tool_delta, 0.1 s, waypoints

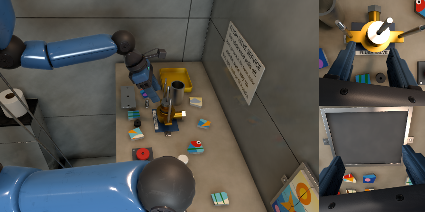R 28 524 164, 0 100 0, -29 0 96, 94. L 24 592 685, 49 87 -2, -4 1 -100, 52. Base. Camera 722, 4 69 72, 100 -6 0

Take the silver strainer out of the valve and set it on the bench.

R498500500 L510509516498500503500 B500500500
